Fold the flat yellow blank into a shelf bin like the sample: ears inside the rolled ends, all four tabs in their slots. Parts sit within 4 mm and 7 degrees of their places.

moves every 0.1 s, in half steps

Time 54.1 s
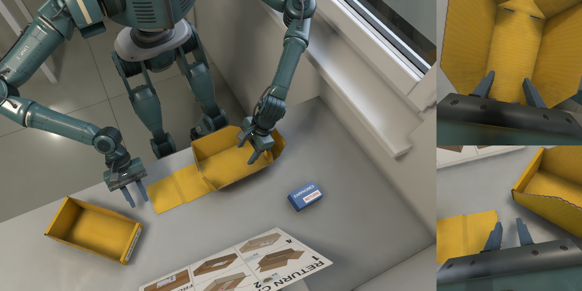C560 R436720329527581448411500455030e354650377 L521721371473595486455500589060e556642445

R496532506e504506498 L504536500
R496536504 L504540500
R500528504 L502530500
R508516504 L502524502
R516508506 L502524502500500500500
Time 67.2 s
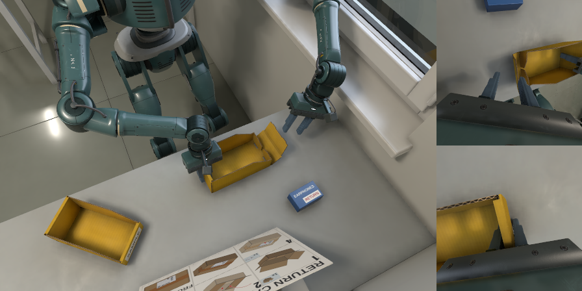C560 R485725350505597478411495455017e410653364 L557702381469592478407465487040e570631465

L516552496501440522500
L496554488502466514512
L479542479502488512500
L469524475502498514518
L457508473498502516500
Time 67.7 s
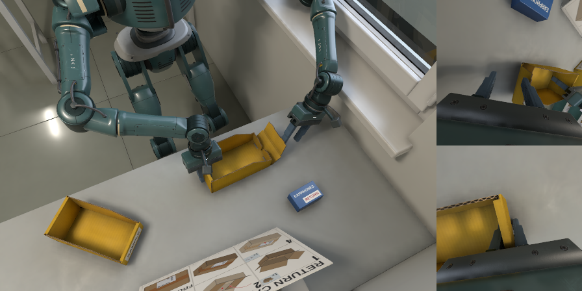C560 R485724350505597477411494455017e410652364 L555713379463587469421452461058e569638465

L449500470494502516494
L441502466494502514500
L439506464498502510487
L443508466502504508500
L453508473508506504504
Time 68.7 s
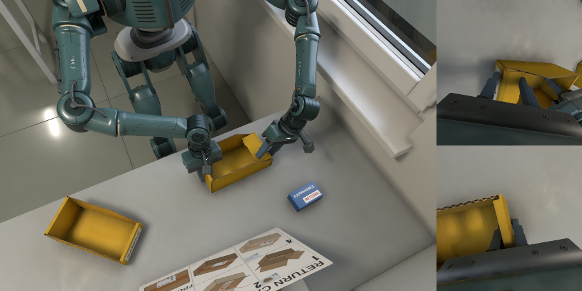C560 R485724350505597477411494455017e410652364 L536717368462591485418459459039e556640445

L502530500529506471486
L506530502525504469500
R496528492496500502509 L504524502521502469490
L506520504517500471490
R496522492 L506514504515500474490
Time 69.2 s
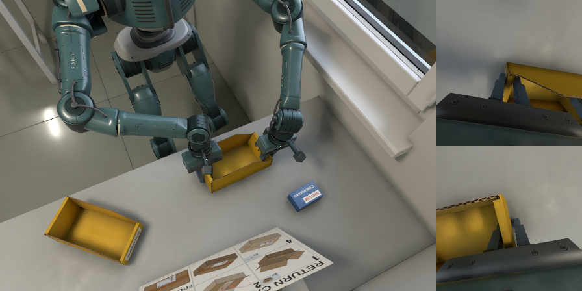C560 R485724350505597478411494455026e410652364 L538720368489599505411492456019e545637434

R492494496 L508512506513500478500
R490458504494500500500 L508512506511500482500
R492420512494496496500 L510512506506500488500
R493398520494492494500e470450485
R499402532490482490500e470448487
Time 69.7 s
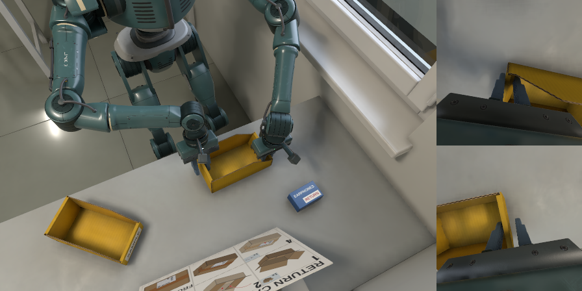C560 R483710352507596475412494453026e405646361 L538719368500599511410504456018e542635431

R509416548488474486474e472460491 L508512506
R524446567486470484500
R540470579486468484500
R560492578486468484500
R572504570488470484500
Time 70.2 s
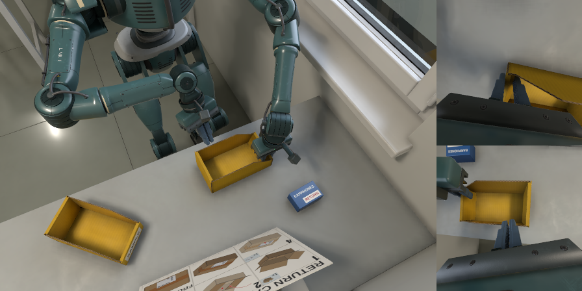C560 R491697369529590468427499432000e405641361 L538719368500599511410504456018e542635431

R584512559488468484500 L508518506
R591516547486468484500 L508522506
R593520539487468482500e556520516
R593524533488470484500e551520518
R587532521492480488500e555522522
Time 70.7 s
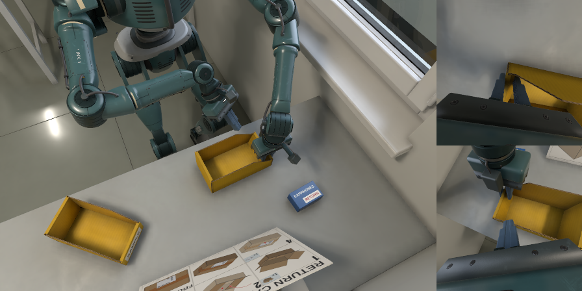C560 R514701382551581469449500414000e420647364 L538719368500599511410504456018e541636431

R578538510
R560538500500498498500
R544532495
R524520493
hold
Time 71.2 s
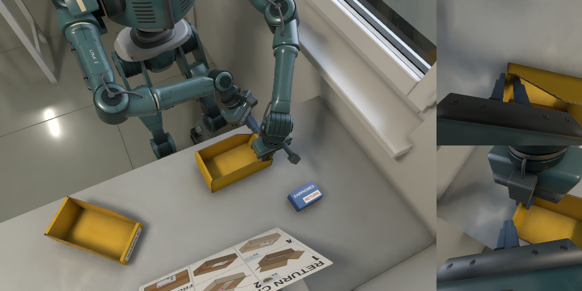C560 R528708383554579470452500412000e431652370 L538719368500599511410504456018e541636431

hold
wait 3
R502504496
hold
hold
hold
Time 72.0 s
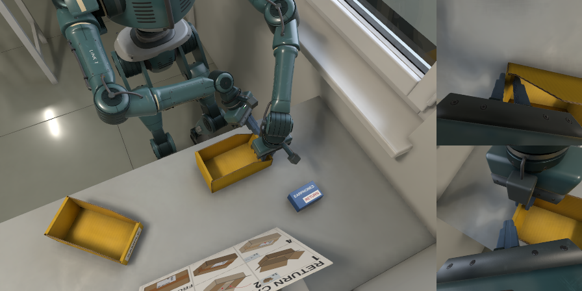C560 R528709383554579470452500412000e431652370 L538719368500599511410504456018e541636431

L504510504504498496513
L502502500
L500502498
L498504498
L498510500
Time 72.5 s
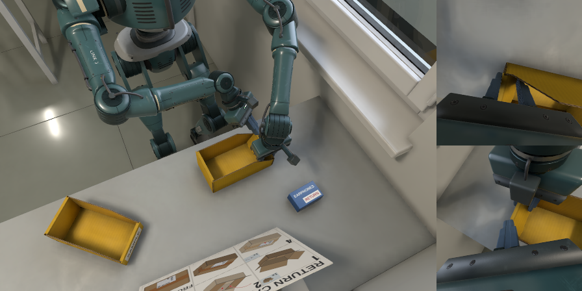C560 R528709383554579470452500412000e431652370 L538720368501599512411506455032e540636430

L498514500
L498510500
hold
L500502500500500500497
L500502500500500500490
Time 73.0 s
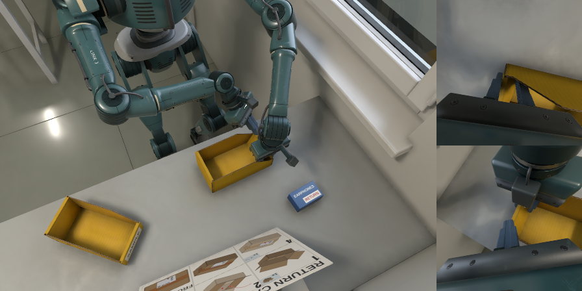C560 R528709382554579470452500412000e431652370 L538721368501599512411507455026e539637430

L502502500
L502502500500500500496
hold
L502502500500500498490
L504502502
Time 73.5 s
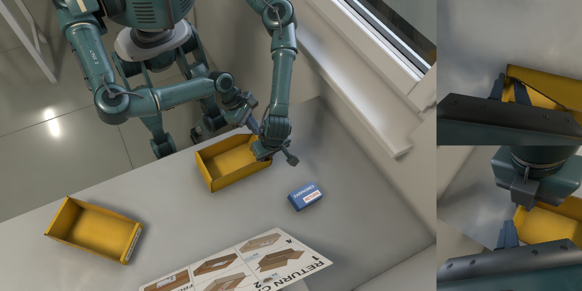C560 R528709383554579470452500412000e431652370 L538721368500599512411506455021e540637430

L504504502502500498490
L508504504502500496490
L510504504502500496491
L508504504502500496492
hold
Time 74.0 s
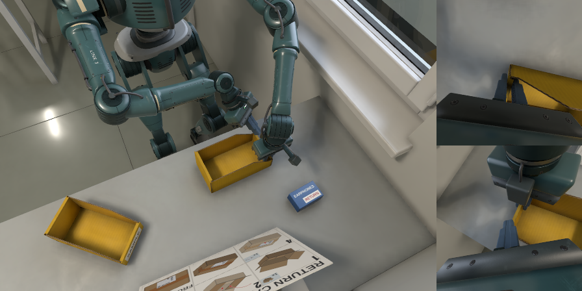C560 R528709382554579470452500412000e431652370 L539721368500599512411505456010e541637431

hold
L500504502502500496496
hold
hold
R502510498 L502504500502500498508
R504522496
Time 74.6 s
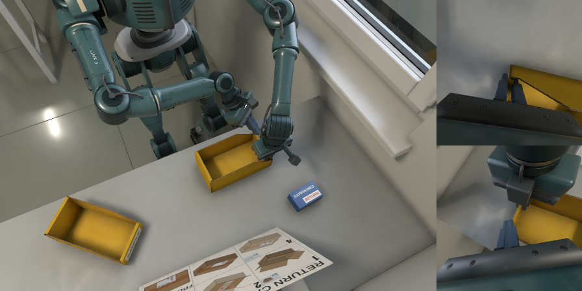C560 R528709382554579470452500412000e431652370 L539721369500599512411506455010e541637431

R504532496
R502532498 L500504502500500498500
R498528498 L500512502
R496534498 L500520502
R494544498 L500520502
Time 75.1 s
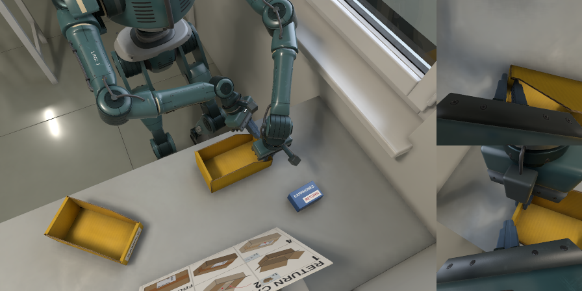C560 R529714382556577470452500412000e431655371 L539722369501599511411506455011e540638430

R494550498 L500518500
R494552498
hold
hold
hold
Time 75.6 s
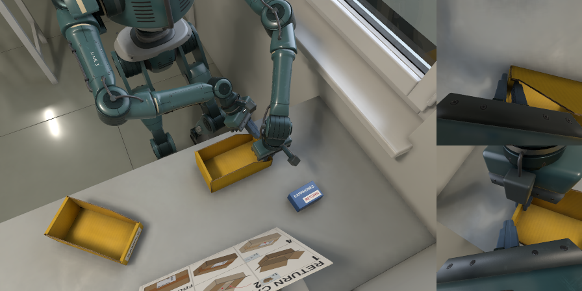C560 R529714382557576469453500412000e430656371 L539723369501599511411506455011e540638430

hold
hold
hold
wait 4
R496540498
R498526498
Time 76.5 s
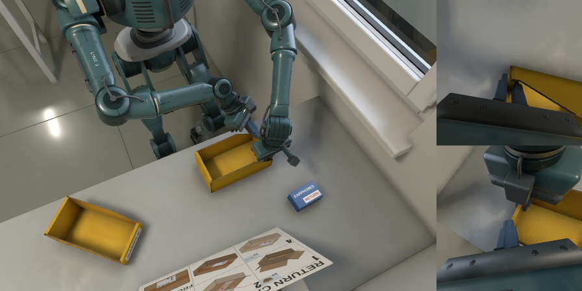C560 R529714382557577469453500412000e430656371 L539723369501599512411506455010e540639430

R500512498
R500498500e506484498 L502506500502500498520
R496484502
R490468504 L500500500
R476454499500502500500 L498476500
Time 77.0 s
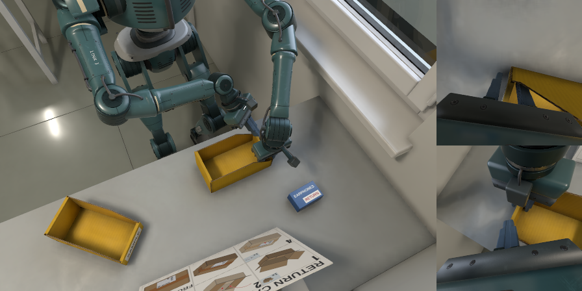C560 R527709382554579470452500412000e430653370 L539724369502599513411507455030e540639430

R462444491500504498500 L500454500e510462502
R449434482498506498500 L502432500498502500500
R439430476498506498540 L500422502494502500500
R429444466498504498540e427464472 L502432502484506498500
R421464456498504498540e413472475 L502452504474512495540
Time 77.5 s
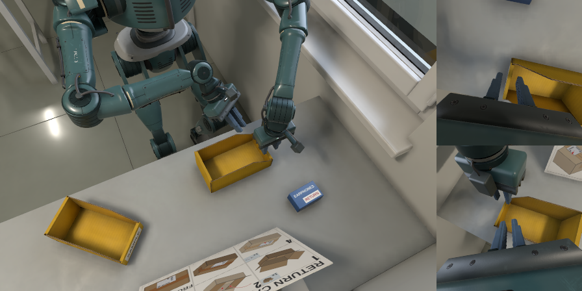C560 R512693376555577467448500414017e417644363 L539707369503600504409505458030e546625434

R416476447498506498540e403480481 L500462508470516495500
R414482445498506498540e398484489 L500462510468516495500
R414482445498506498540e400484497 L500462512468514493500
R418484447498506498500e402482503 L500464514468514495500
R425484452498506498500 L500464514468516495500
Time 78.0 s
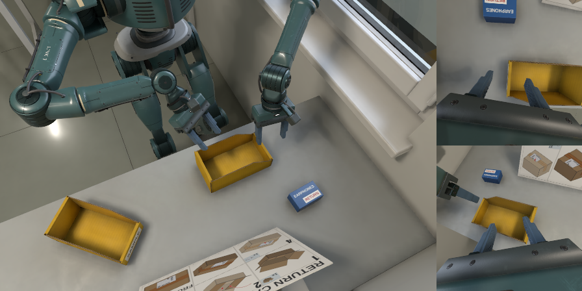C560 R490688362555575463444500417062e391639361 L540697372508596475404500471070e557612447

R435488458 L500464514468516495500e534480557
R449490466500504498500 L500464514468514495500e536494559
R461492475 L502464514468514495500e534498559
R480494487 L502464514468514495500
L502466514468516493500
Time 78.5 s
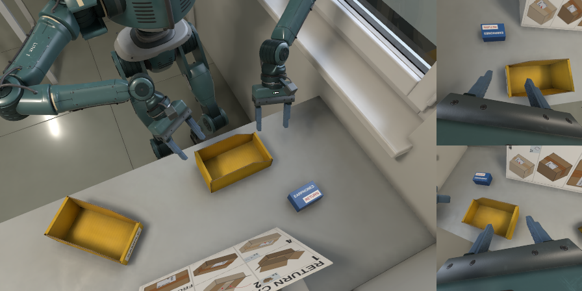C560 R479686356555574462442501419070e376637363 L539687375507584447401499484070e566609463

L502466514470516493500
L502466512472514495500
L500480508482508497500
L500494502
R500502498
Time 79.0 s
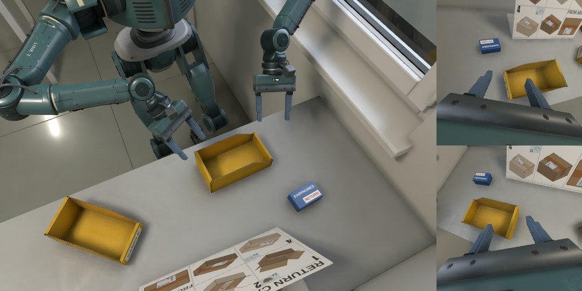C560 R479686356554574461442500419070e376637363 L540682377505574433400500492070e570611474

hold
hold
hold
R500500502
hold
R500498502
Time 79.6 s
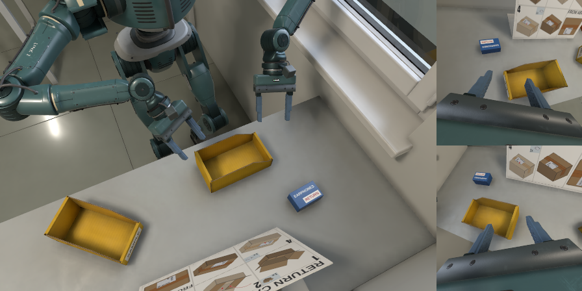C560 R479686356554575461442500419070e376637363 L540682377505574433400500492070e570611473

hold
hold
hold
hold
hold
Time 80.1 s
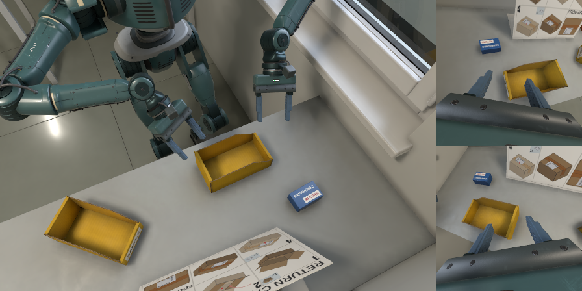C560 R479686356554575461442500419070e376637363 L540682377505574433400500492070e570611473

hold
hold
hold
hold
hold
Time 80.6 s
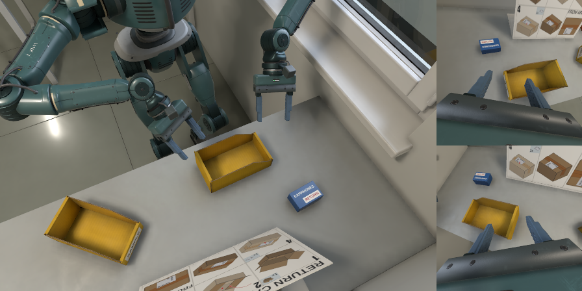C560 R479686356554574461442500419070e376637363 L540682377505574433400500492070e570611473

done
